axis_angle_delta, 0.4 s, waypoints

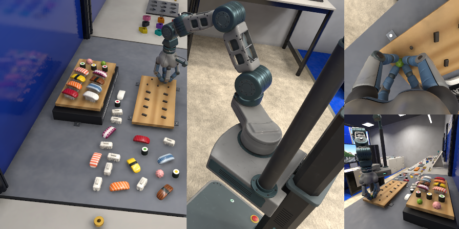R 616 -62 846, 1 0 -100, 62 79 0, 18, tips 0 -23 157, 16 0 157, 0 15 158, -22 0 157. Base. Camera -125 830 1660, 44 -60 -67, -72 -68 13

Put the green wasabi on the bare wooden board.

position: 0.0 0.0 0.0; gripper: 2.1; thumb: 0.0 -0.2 0.0; index: 0.2 0.0 0.0; middle: 0.0 0.2 0.0; ring: -0.2 0.0 0.0
base: 0.0 0.0 0.0
